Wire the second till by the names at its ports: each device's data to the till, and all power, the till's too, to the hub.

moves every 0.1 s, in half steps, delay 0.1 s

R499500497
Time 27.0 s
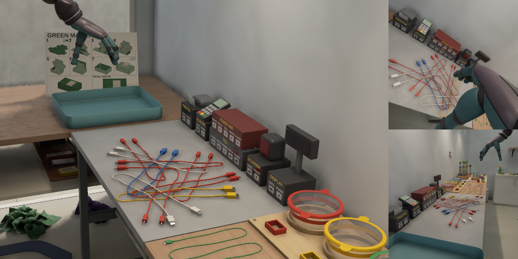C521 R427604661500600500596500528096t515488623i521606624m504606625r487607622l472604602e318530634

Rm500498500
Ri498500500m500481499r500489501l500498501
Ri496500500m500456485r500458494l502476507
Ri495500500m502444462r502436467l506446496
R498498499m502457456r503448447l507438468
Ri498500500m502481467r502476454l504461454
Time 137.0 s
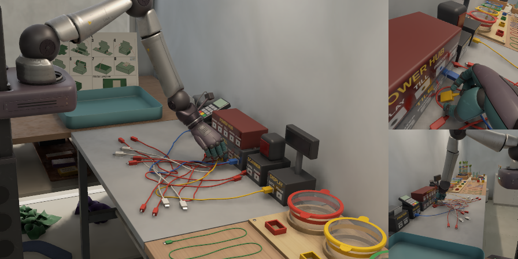C521 R527691692536590524556500417016t515525624i515569625m506544574r490540566l479539559e454566708

R501500498499492502500
R501500498499492502500
R501500498500492500500
R499498497500492500500
R499498497500492500500
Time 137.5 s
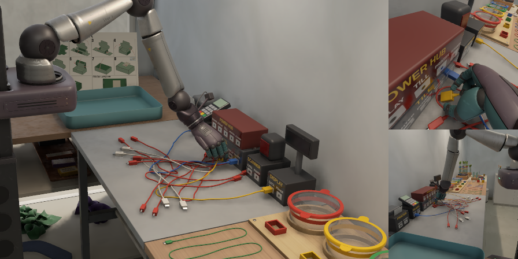C521 R528691692533591526560500420016t515525624i515569625m506544574r490540566l479539559e455566707

R499498497499492502500
R501498498499492502500
R501498498499492502500
R501498498500492500500
R499500497500492500500
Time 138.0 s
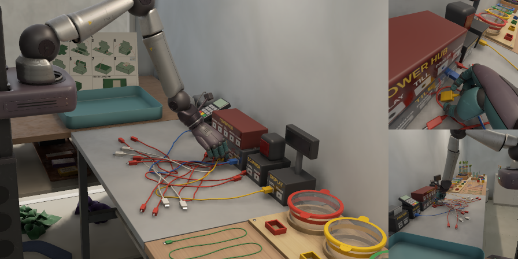C521 R528691692531591527565500424016t515525624i515569625m506544574r490540566l479539559e456565704

R500500496500492500500
R499500497499492502500
R501498498499492502500
R501498498497492501500
R500498496498492499500
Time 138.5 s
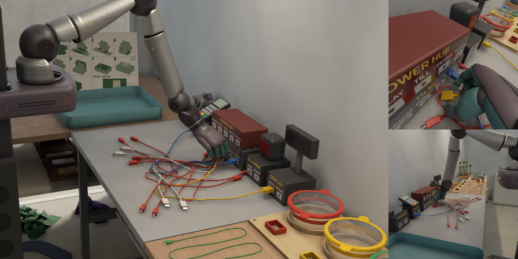C521 R528691692529592528569501428016t515525624i515569625m506544574r490540566l479539559e458564701

R499498497500492500500
R499500497500492500500
R501500498499492502500
R501500498499492502500
R501498498499492502500
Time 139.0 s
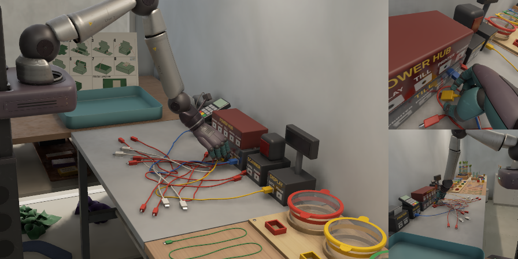C521 R528691692527592529573500432016t515525624i515569625m506544574r490540566l479539559e460563698

R499498497499492502500
R499498497500492500500
R499498497500494500500
R501498498500494500500
R501498498497494501500
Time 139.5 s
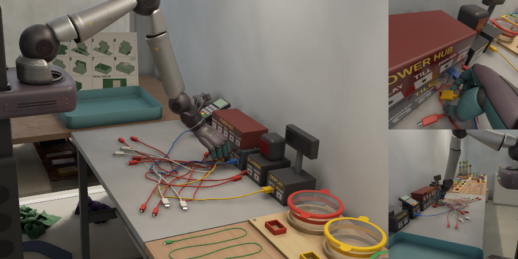C521 R528691692524592530577500436016t515525624i515569625m506544574r490540566l479539559e461563695

hold
R499498497500496500500
hold
R499500497
hold
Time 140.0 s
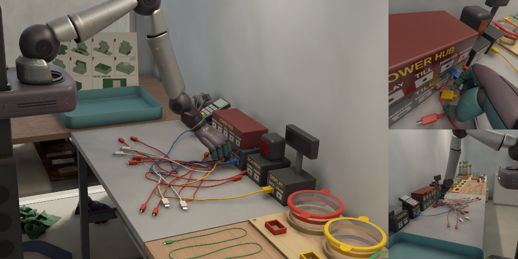C521 R528691692523593530579500439016t515525624i515569625m506544574r490540566l479539559e462562694

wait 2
R501498498t500501500
R501498496t500506499i500495499m500500499r500500499l500500499
Rt500505500i500496500m499500500r499500500l500500501
R500498496t500505500i500496500m499500500r499500500l500500501
Rt500503500i500497500m500500501r500500501l500500501
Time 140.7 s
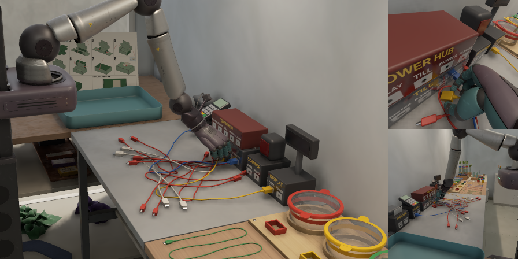C521 R529691691523593530579500439010t515529624i515566625m506544574r490540566l479539559e462562693

Rt500504500i500496500
Rt500501500i500499500
Rt500505499i500495499m500500499r500500499l500500499
Rt501509497i501491497m500500497r500500497l501500497
Rt501510497i502490497
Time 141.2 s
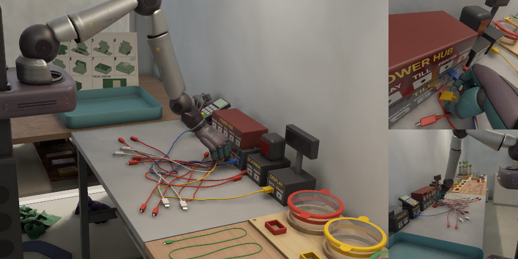C521 R529691691523593530579500439008t515531625i515565626m506544574r490540566l479539560e462562693

Rt501511497i502489497m500500497r500500497
Rm500500497r500500497l501500497
Rm500500497
Rm500500497r500500497
Rm500500497r500500497l500500498
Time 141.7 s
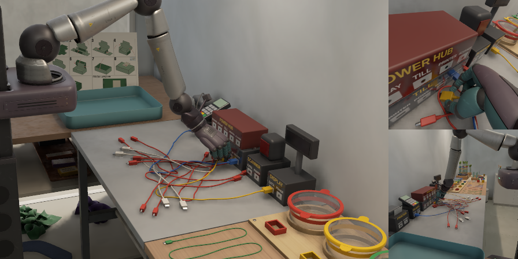C521 R529691691523593530579500439006t515532624i516563625m506544569r490540561l479539555e462562693

hold
R499498497500502500500m500500497r500501497l500501498
R497500497498504499500
R495500496498506499500m500500497l500501498
R493502495498508499500
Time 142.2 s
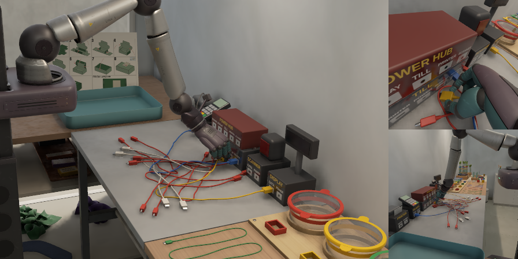C521 R528691691523593529578500438006t515532624i516563625m507544565r490541558l479540553e462562694

R492500493499508502500m500501498r499501499l500501499
R492502493499508502500
R494502493499508502500
R494502493499508502500r500501499l500501499
R494502493500508500500
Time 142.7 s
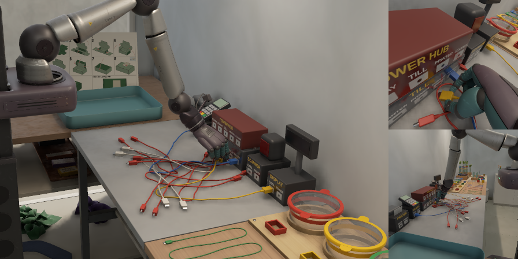C521 R527692690524593527575500433007t515532624i516563625m507545563r490541557l478541551e460563698

R493502495500508500500
R496502494498510499500
R497502497497510501500
R498502499499508502500
R498500499500508500500e484514530
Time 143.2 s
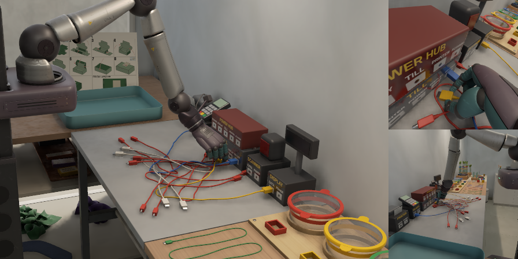C521 R527692689526593525570500429007t515532624i516563625m507545563r490542556l478542551e458565702

R496502499500508500500
R496502499500508500500
R496504499499508502500
R497504497499508502500
R496504499500508500500
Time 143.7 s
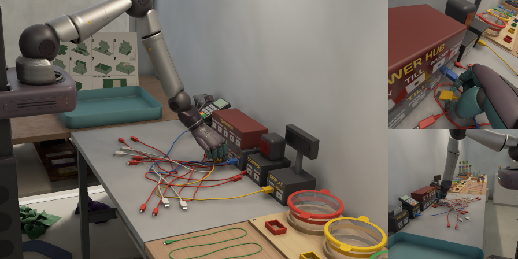C521 R526693690526593524566500425007t515532624i516563625m507545563r490542556l478542551e455567708

R496502499500508500500
R496502499500510500500
R496502499500510500500
R498504499500508500500
R497504497500508500500e490512515
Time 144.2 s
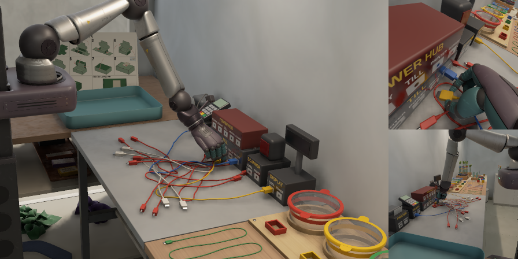C521 R526693690528593522561500421007t515532624i516563625m507545563r490542556l478542551e451569713

R496504499499508502500e495508509
R496504499499508502500e503504499
R496504499499508502500
R497504497500508500500
R497504497500510500500
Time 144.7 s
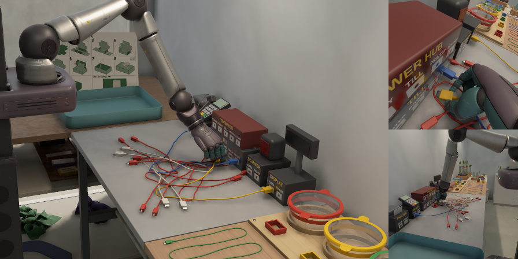C521 R526693690529594520557500418007t515532624i516563625m507545563r490542556l478542551e450570715

R496502499500510500500
R498502499499510502500
R497504497499508502500
R497504497499508502500
R497504497500508500500t503510497i501490497r500501500
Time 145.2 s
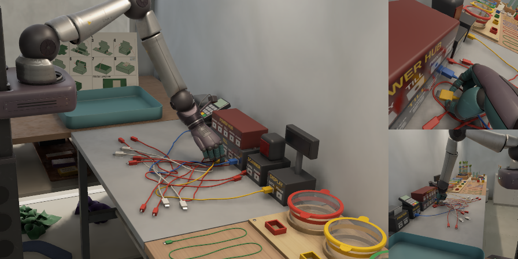C521 R526694690530594518551500414007t515532624i516563625m507545563r490542556l478542551e453569711

R498504499500508500500
R499504497500508500500
hold
R499502497500504500500
hold
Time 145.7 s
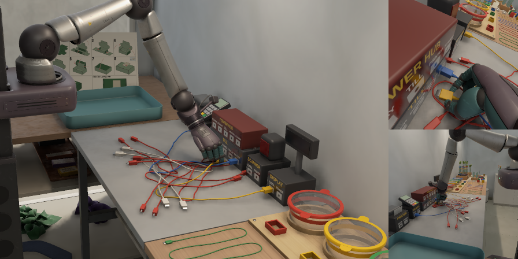C521 R525694690531594516547500412007t516532624i516563625m507545563r490543556l478542550e454568709

hold
hold
R499498497500504500500t502518494i502484494m500500501l500500501
R498496499501508498500t503527490i504475490
R498494499501510496500t503528489i504474490
R498492499501510496500m500500499
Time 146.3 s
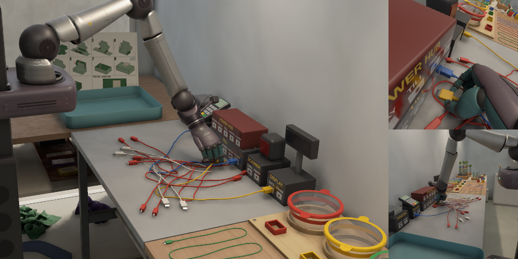C521 R525694690531594516545500411006t516532624i515562625m507545563r490543556l478542551e455568708

R498492499501510496500i503474489
R500490500501510496500t505526489i497473488
R500490500501510496500t509526489i497473487
R500490500501510496500i503474489l501500500
R499490502501510496500
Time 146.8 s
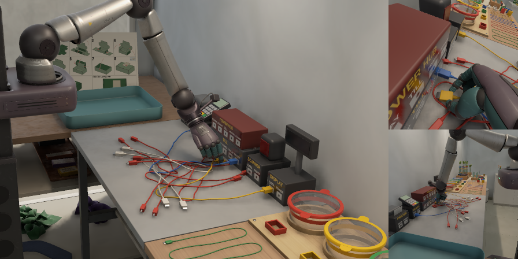C521 R526692690535593514538500407006t514533624i517562625m507545562r490543556l478542551e454567708

R499490502501510496500
R499490502502510494500
R497492501503510497500
Rt501527489
R499496497501504498500
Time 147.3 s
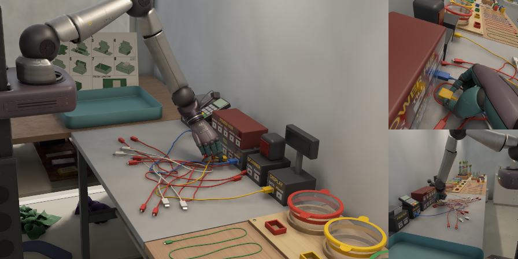C521 R526690691539591513531500405005t520533624i515562625m507545562r490543556l478542551e454566708

Rt500527489
hold
hold
R499500497500498500500t499527489
R499500497501496498500
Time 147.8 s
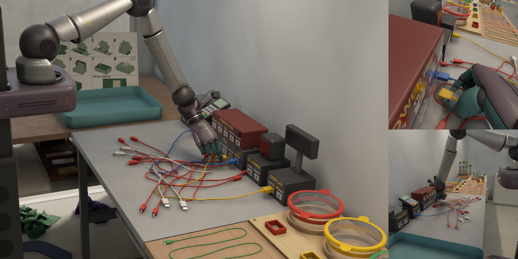C521 R526690691540591512529500404006t519533624i515562625m507545562r490543556l478542551e454566708

R499500497501494496500
R499500497501494496500
R498498499501492496500
R499498497501494496500
R499498497501494496500
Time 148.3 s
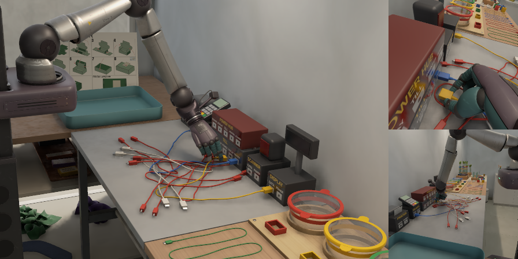C521 R526690691541590514533500406006t518533624i515563625m507545562r490543556l478542551e453567710

R500500496501494496500t499526489i505473488
R501500498501492496500e482510523
R501500498501492496500
R499498497501492496500
R499498497501494496500
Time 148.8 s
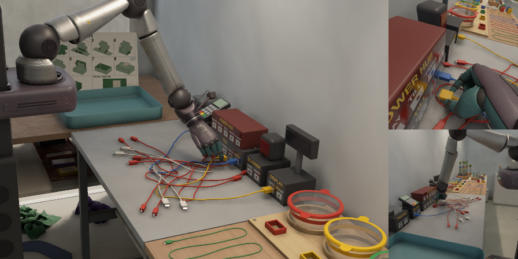C521 R526690691542589517538500407006t515533624i516562625m507545562r490543556l478542551e450569714

R500498496501494496500
R499500497503494497500
R500500496501494496500
R499500497501492496500
R499500497502492494500
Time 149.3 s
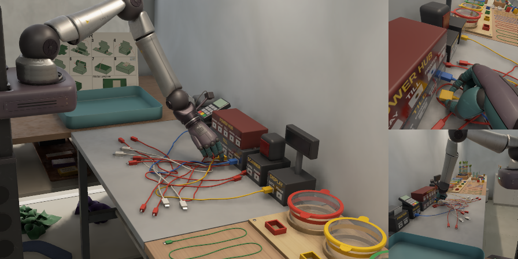C521 R526690691543588520542500409006t514533624i516562625m507545562r490543556l478542551e446572719

R501498498e481522523
R503500499501496496500e495510507
R509498499e510496491
R512500502e513496488
R512498502e513496488
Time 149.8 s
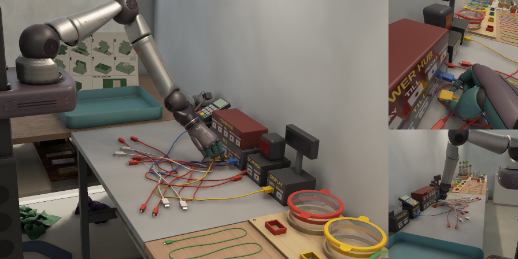C521 R527691691545586523546500411006t514533624i516562625m507545562r490543556l478542551e443575723

R508498501502498501500
Rt504527489
hold
hold
hold
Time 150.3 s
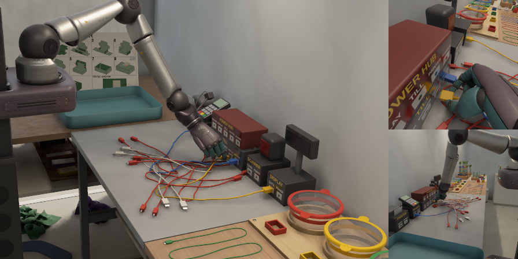C521 R528690691544586524546500411006t513533624i516563625m507545562r490543556l478542551e444575722

R498500499500502500500t505524491i504476490
R496500499500504500500t505521492i503478491
R494500498500508500500t505520493i504480492
R493498497500508500500t504519494i503481493
R491498495500508500500t503518494i503482494
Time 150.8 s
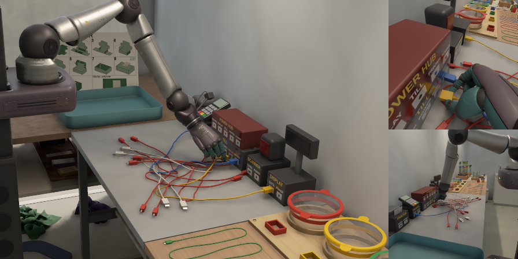C521 R528690692545587523545500411006t515533624i515562625m507545562r490543556l478542551e445574721

R491498495500508500500
R491498495500508500500t502518494i503483494
R493498497500508500500t502517494
R493500497500506500500i503483494
R493500495500506500500
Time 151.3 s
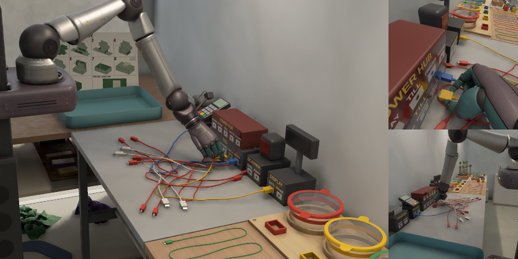C521 R527690691546587520539500408006t515532624i515563625m507545562r490543556l478542551e446572719

hold
hold
hold
hold
R498498499501502498500
R500498500501504496500
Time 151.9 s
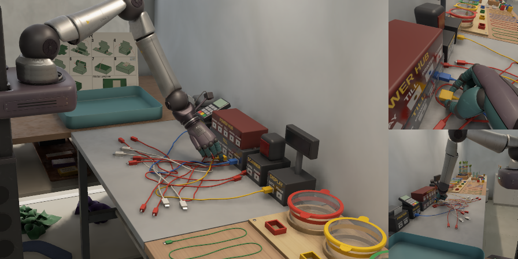C521 R526690691546587518537500407006t515532624i516563625m507545562r490543556l478542551e447571718

R500500500502506494500
R501500498502506494500
R501500498502504494500
R503498499502504494500
R506498502501504496500
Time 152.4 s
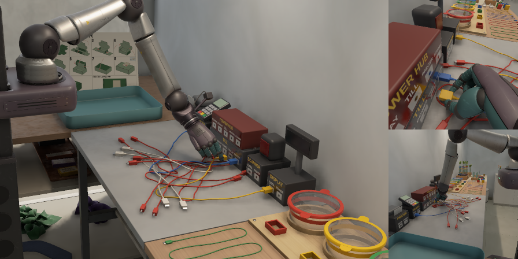C521 R526690691550585518534500406006t515532624i516563625m507545562r490543556l478542551e446572719

R509498504501504496500
R511500504t502516495
R512500502
R508498501
Ri502484494
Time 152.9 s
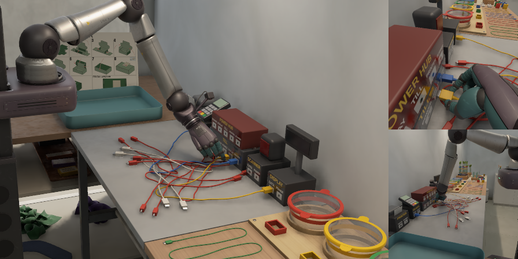C521 R528690692552584517532500405006t515532624i516563625m507545562r490543556l478542551e447573718

hold
hold
hold
hold
R507498503505508508500t505526490i504476490m500500501
R510496508507514516500t506534484i506468484
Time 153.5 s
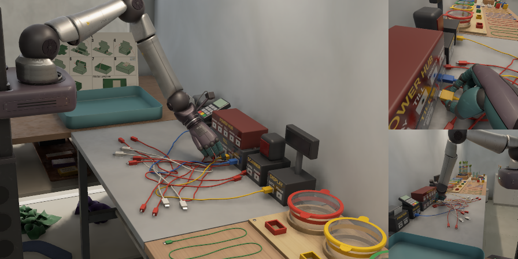C521 R529690692552584517531500405006t514532624i515562625m507545562r490543556l478542551e448573718

R512494509508518512500t507534484i507467484
R509498510507516503500t508534484
R508502507505506491500i507467483
R509506504506496485500m500501500
R511502500503488493500
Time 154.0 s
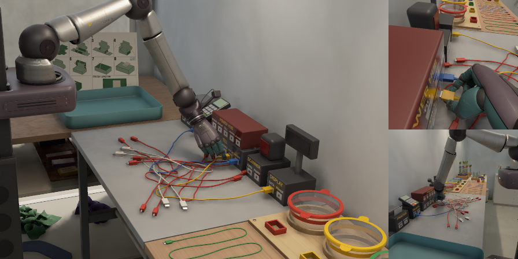C521 R529690693550585516522505403005t512534623i515563625m507545563r490543556l478542551e453569711

R513494501500486504500
R516492504496492516500
R516490508495502518500
R513494511499510508500t511533484
R510500512502510494500
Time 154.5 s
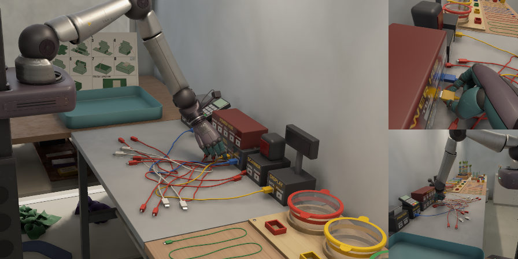C521 R530690692546587517526505404005t511534623i515563625m507545563r490543556l478542551e454568709

R509504510505504487500e481520531
R510504508505496487500e477522536
R512500507503494493500t513532485i507466484
R514498508502494501500
hold
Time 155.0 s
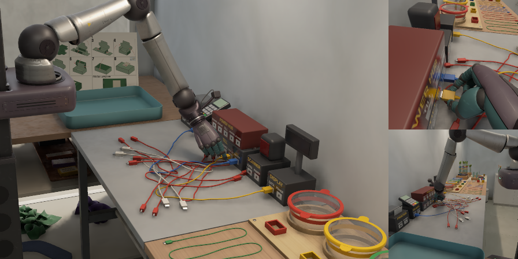C521 R530690693550585516523505403005t511535623i515563625m507545563r490543556l478542551e453570712

Rt508532485i507466483
hold
R514498508
hold
hold
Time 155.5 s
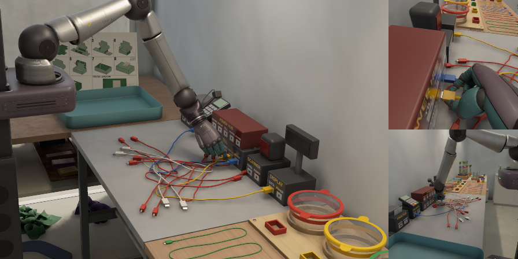C521 R530690693549586517524505403004t509535623i515564625m507545563r490543556l478542551e453569710

R505498504t511527489i506470487
R500498500t508519493i504478492
R499500497t502507498i501492498
Rt499499500i500501500
R500500496500498500500t499497500i500503500
